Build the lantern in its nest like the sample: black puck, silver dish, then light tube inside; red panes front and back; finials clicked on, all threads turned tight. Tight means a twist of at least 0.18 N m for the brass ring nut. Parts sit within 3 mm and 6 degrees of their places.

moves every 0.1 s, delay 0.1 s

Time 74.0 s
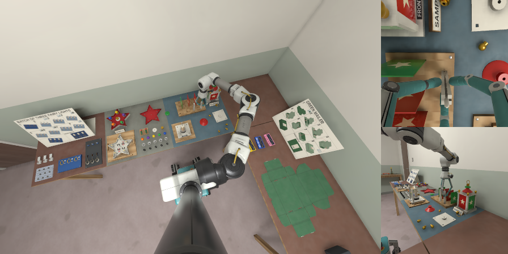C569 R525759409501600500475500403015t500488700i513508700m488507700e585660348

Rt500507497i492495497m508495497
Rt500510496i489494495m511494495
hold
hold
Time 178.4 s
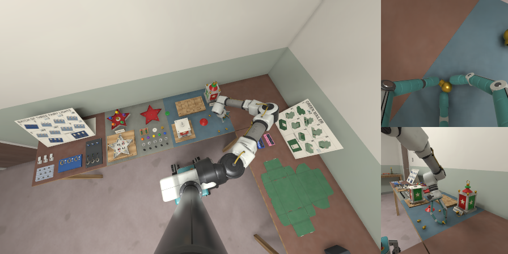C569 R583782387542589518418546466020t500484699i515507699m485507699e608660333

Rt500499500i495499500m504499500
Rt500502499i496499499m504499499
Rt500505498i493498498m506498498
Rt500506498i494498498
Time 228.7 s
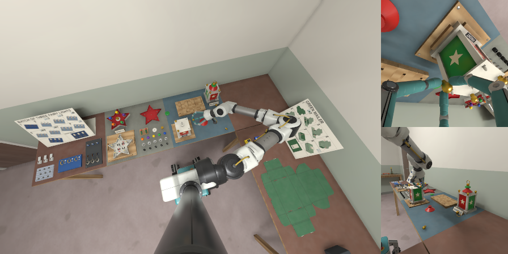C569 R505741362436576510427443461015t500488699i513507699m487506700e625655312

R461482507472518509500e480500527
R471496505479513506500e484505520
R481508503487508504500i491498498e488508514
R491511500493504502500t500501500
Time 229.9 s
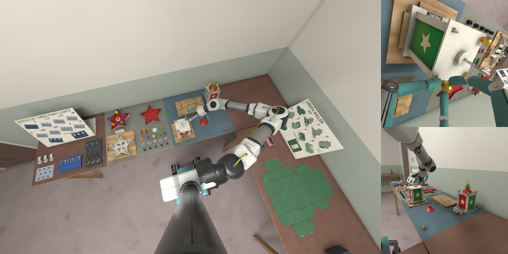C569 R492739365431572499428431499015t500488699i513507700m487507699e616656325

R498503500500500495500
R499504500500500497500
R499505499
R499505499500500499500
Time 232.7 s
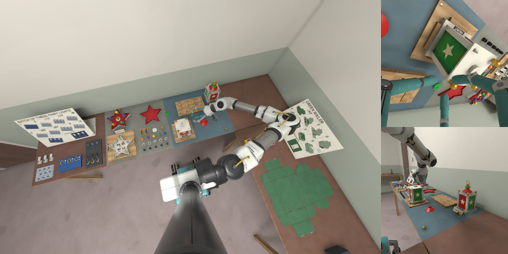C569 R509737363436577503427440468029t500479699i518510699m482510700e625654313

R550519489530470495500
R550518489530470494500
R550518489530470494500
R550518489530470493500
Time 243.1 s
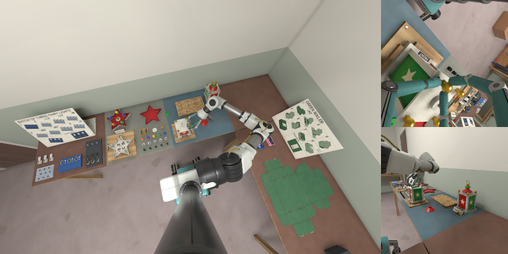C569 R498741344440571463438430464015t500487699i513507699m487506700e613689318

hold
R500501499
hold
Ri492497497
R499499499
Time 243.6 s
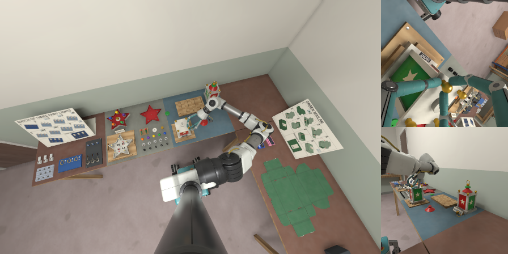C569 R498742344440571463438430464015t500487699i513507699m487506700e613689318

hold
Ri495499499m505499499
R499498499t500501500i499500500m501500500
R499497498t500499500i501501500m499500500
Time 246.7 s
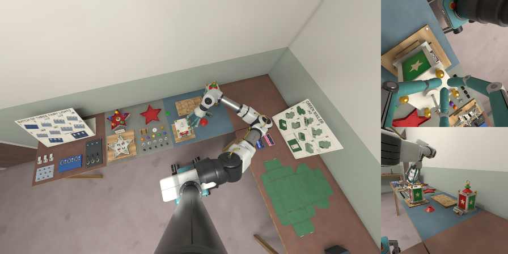C569 R499731344460588475439454435008t500489699i509506699m492505700e608683325

R490498493519479483500t500504500i496498500m504497500
R490498493518479482500t500504500i496497500m504498500
R491499494516479482500t500504500i496497500
R491500494515481482500t500505500i496497500e461486529
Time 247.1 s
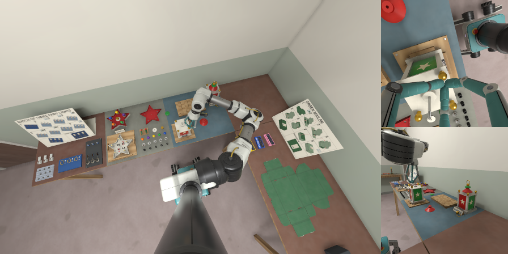C569 R498732343483598489452482414000t500493700i506503700m495503700e596682336

R493508495511485486500t500505498i494496497m508496497e472485521
R495515496507490490500t500505498i493496497m508495497e483489513
R498514497t500505498i493496497
R500508498
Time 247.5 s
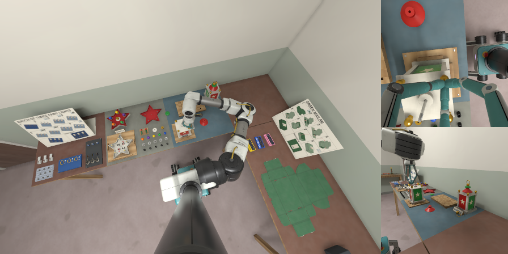C569 R498735343500600499465499406000t500494699i505503700m496503700e585678345

hold
hold
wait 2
R499500498
R498502498
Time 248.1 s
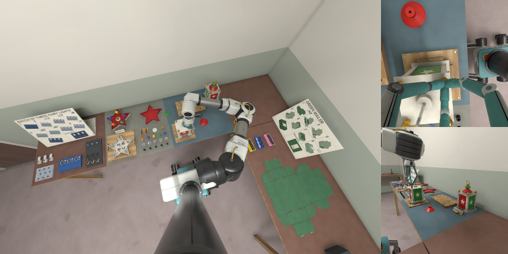C569 R498736343500600500466500406000t500494700i505503700m496503700e585677345

R498503498
R498504499
R499504499
R499504499m508495497
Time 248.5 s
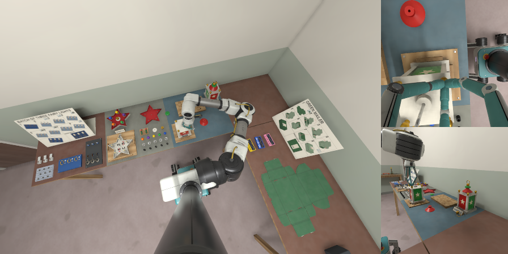C569 R497738343500600500466500406000t500494700i505503700m496503700e584678345

R500504499t500508497i489494495m512493495
R500505499
R500507499
R500508499500500500500i489494496
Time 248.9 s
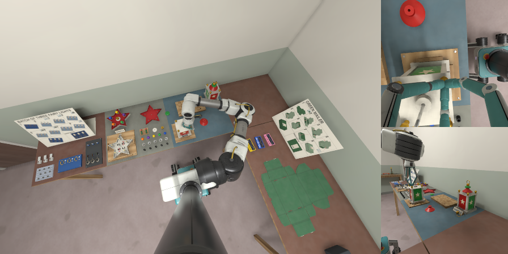C569 R497738343500600500466500406000t500494699i505503700m496503700e584678345

R500509499
R500510499
R500511499
R499500500500500500500
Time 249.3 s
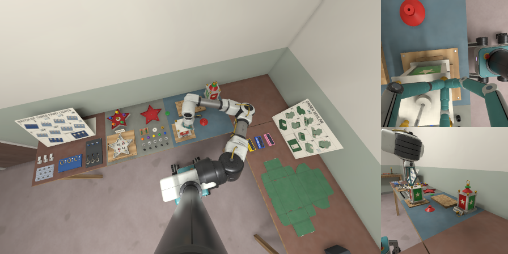C569 R497738343500600500466500406000t500494699i505503699m496503700e585679345

R500499500
hold
hold
hold
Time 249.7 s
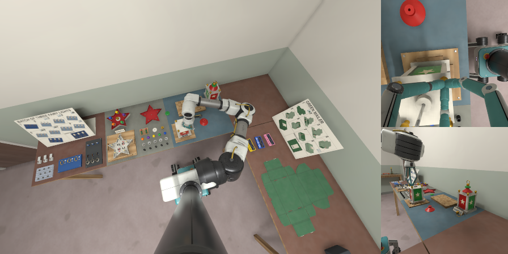C569 R497738343500600500466500406000t500495699i505503700m496503700e585678345

hold
R499499498
R498490498
R493482497
R477479493t500508497i489494495e478487513
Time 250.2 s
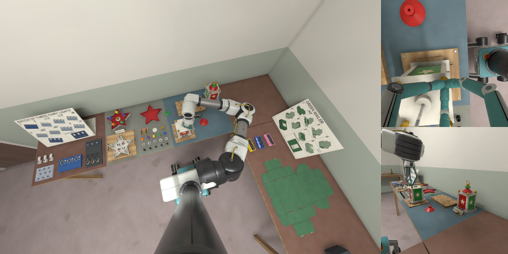C569 R497738343500600500466500406000t500495699i505502700m496503700e585678345

R460484487t500509497i487493495m513492494e461486519
R448492484t500511496i486492494m515491493e448491520
R446500484t500512496i485492493m516490493e446498516
R459509487t500513495i483491492m517490492
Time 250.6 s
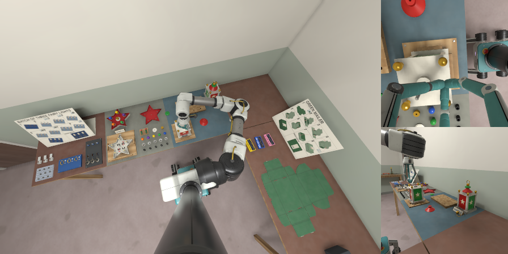C569 R486732340500600500466500406000t500495699i505502700m496503700e573675350

R475515491501500500500t500513495i482490492m519489491
R489513495t500506498i491495496m509494496
R497507498t500504499i494497498m507496497
hold
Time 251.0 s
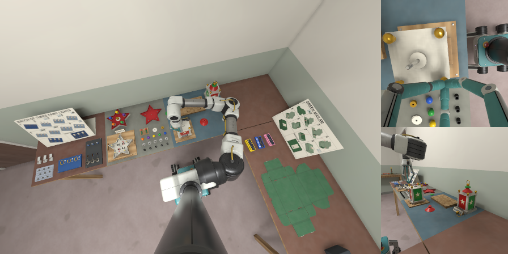C569 R477736337501600500466501406000t500495699i505502700m496503700e562676353

Rt500504498i494496497m507496497
Rt500504498i494496497
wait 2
R499501499499500500500
R498502499
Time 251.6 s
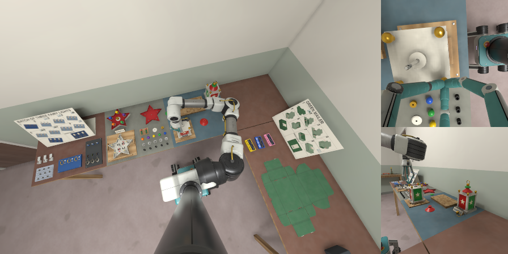C569 R476737337500600501466501406000t500494699i505502700m496503700e562677352

R499503499
R499503498
R499504498
R499504498
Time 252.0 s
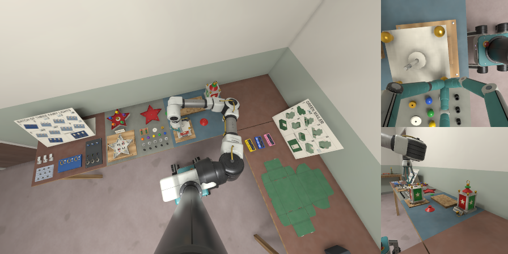C569 R476738337500600500466500406000t500494699i506502700m496503700e562677352

R499505499t500507498i490495496m511494496
R500506499
R500508499
R500509499t500508497
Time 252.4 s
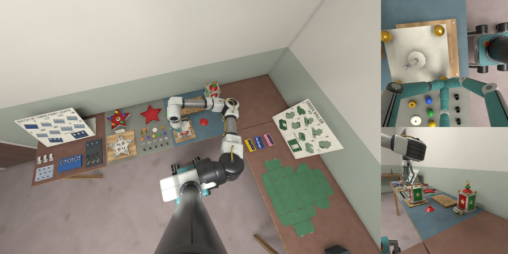C569 R476738337500600500466500406000t500494699i506502699m496502700e562677353

R500510499i489495496m512493495
R500511499
R501512499t500508498m512493496
R499500500500500500500
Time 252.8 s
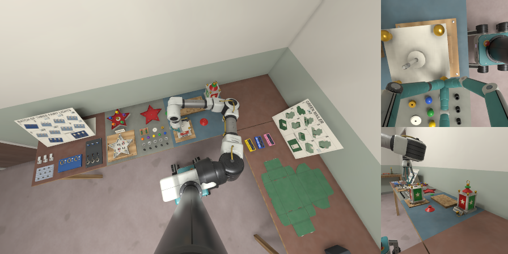C569 R475738337499600500466500406000t500494699i506502699m496502699e562678353

R500500500
R500500499
hold
hold
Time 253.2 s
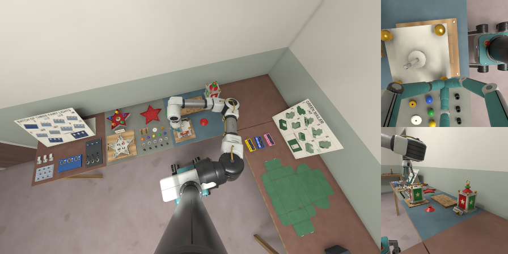C569 R476738337499600500466499406000t500494699i506502700m496503700e562678352

hold
R500491501500500499500
R499482505
R494479521t500508497i489494496
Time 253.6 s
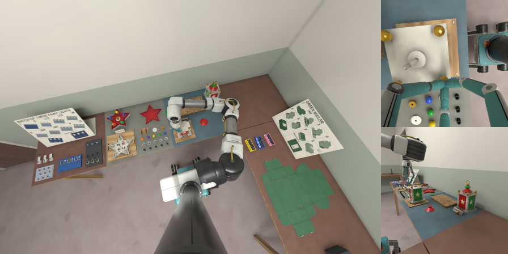C569 R476738337499600500466500406000t500495699i505502700m496502700e562677352

R489483537500501499500t500509497i487493495m513492494
R486492550t500510496i486493494m514492493
R486500552t500512495i485492493m516491492
R489509540501500500500t500513495i483491492m517490491
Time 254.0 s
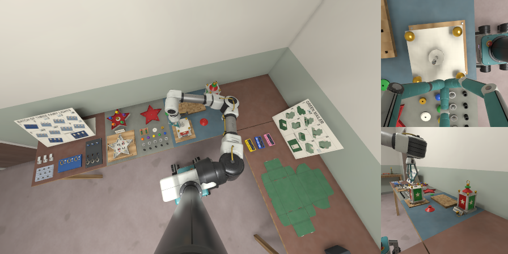C569 R473732347501600499466499406000t500495699i505502700m496502700e560673354

R493515523t500513495i482490492m518489491
R497513510t500510496i485492494m515491493
R499507502501500500500t500504499i494497498m506496497
Rt500503499
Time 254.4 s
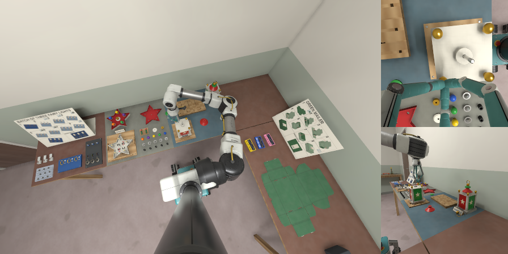C569 R470736358501600499466500406000t500495699i505502700m497503700e558674354

hold
Rm507496497
hold
R499500499
R498501499
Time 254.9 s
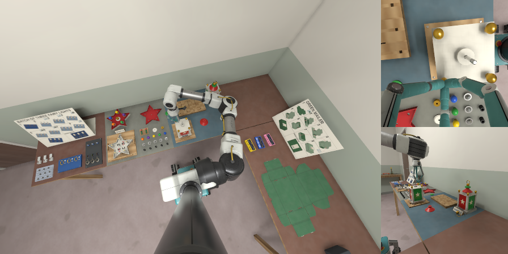C569 R471737358501600500466500406000t500494699i505502700m496503700e558674354

R498502499
R498502499
R499503499i494496497
R499503499
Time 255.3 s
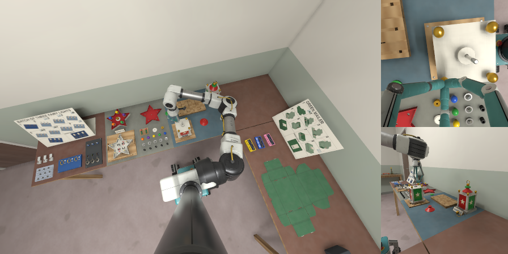C569 R470738358501600500466500406000t500494699i505502700m496503700e558675354

R499504499
R499505499
R500507499t500507497i490495496m511494496
R500508499500500500500t500508497
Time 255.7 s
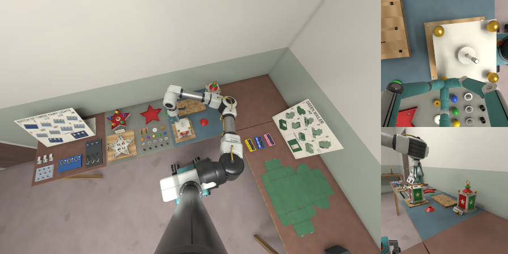C569 R470738359500600500466500406000t500494699i506502699m496502700e557675354

R500509499
R500510499m511494496
R501512499i489495497
R501513499
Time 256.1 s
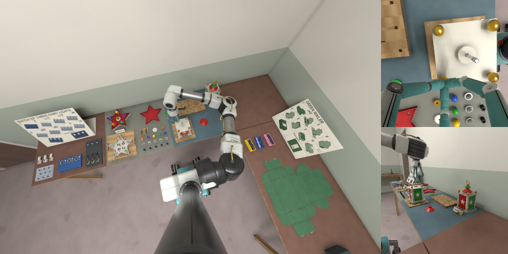C569 R470738359500600500466500406000t500494699i506502699m496502700e558675354

R501514499t500508498
R500500500500500500500
hold
hold
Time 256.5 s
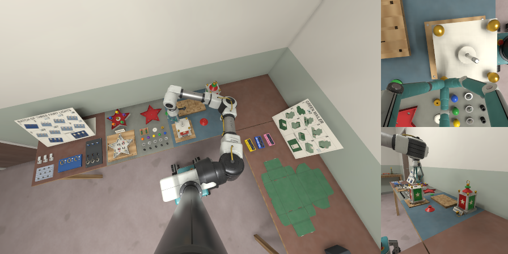C569 R470738359500600500466500406000t500495699i506502700m496503700e558675355

Ri489495496
hold
Rm512493495
R501497498
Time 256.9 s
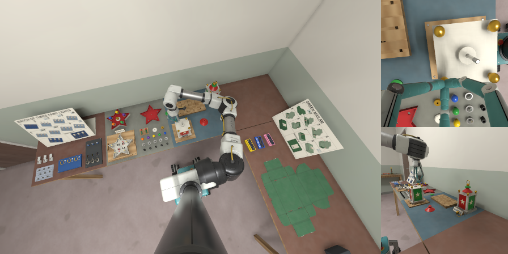C569 R470738359500600500466500406000t500495699i505502700m496503700e558675354

R503488498
R511480501
R527479506t500508497i488494495
R543485510500499499500t500510496i487493494m513492494
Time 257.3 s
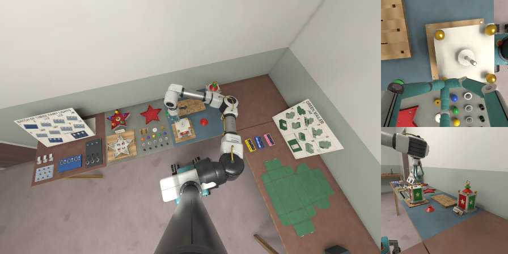C569 R472734359500600500466500406000t500495699i505502700m496503700e559674354

R553494512t500511496i485492494m515491493
R550503512t500512496i484491493m516490493
R535512508t500512495i483491492m517489492
R520515504t500513495i481490492m519488491
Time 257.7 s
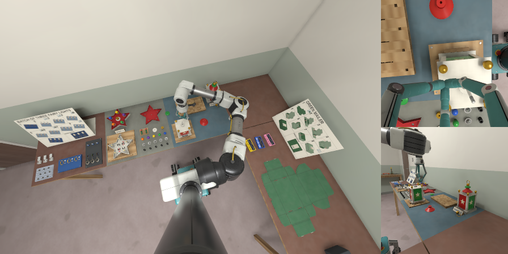C569 R488733363500600500466500406000t500495699i505502700m496503700e573671351

R507511501t500508497i488494495m512492495
Rt500503499i494497498m506496498
Rm506496497
hold
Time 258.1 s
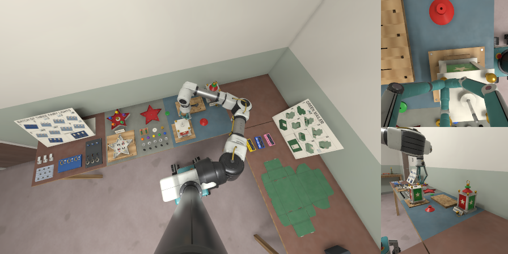C569 R491737364500600500467500406000t500495699i505503700m496503700e578673349

hold
R500500499
R499501499
R499502499500501501500
R499503499
R499503499
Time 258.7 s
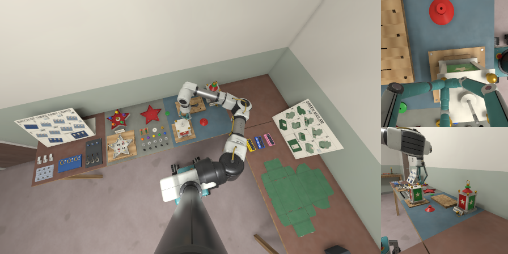C569 R491737364500600500466500406000t500494699i505503700m496503700e578673349

R500503499i494497497m507496497
R500504499t500507497i490494495m511493495
R500505499
R500506499
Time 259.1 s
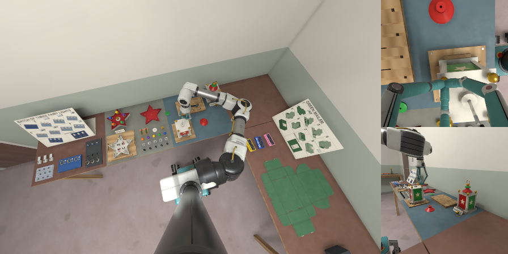C569 R491738365499600500466500406000t500494699i506502700m496503700e578674349

R500508499
R500509499t500508498i489495496m512493496
R500510499
R500511499499500499500
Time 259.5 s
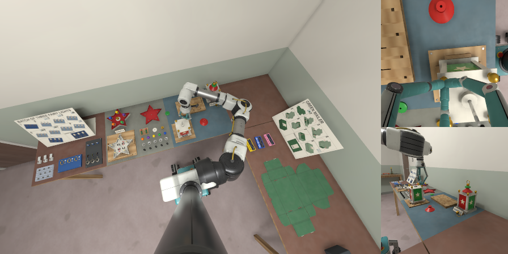C569 R491738365499600500466500406000t500494699i506502699m496503699e579674349

R500512499
R500514499
R500500500500500500500
hold
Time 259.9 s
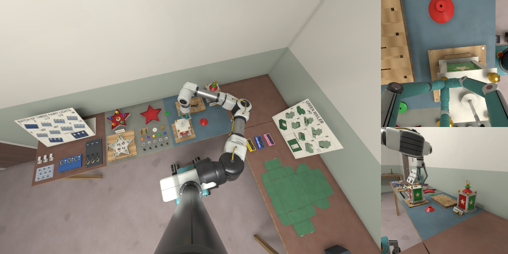C569 R491738366499600500466500406000t500494699i506502699m496503699e578674350

R500500499
hold
hold
hold
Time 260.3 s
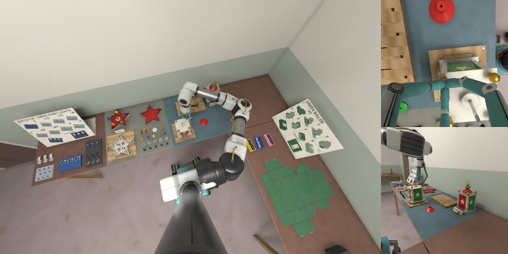C569 R491738365499600500466500406000t500495699i506502699m496503700e579674349

R501490498500500499500
R503480499t500501499i495498498m505496497
R515476502500503499500t500489500i507505500m491504499
R529483505500507499500t500480500i517511500m482510499
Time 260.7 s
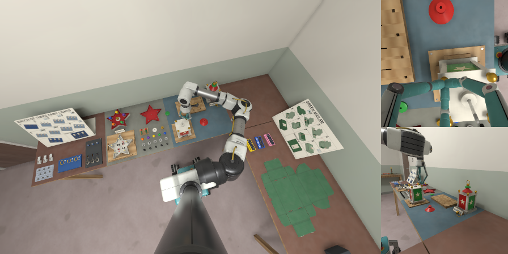C569 R492736364500600500466500406000t500494699i506502700m496503700e579673348

R542504508500510500500t500481500i517511500m481511500
R548524510500512500500
R551539511500512499500
R551544511500512499500
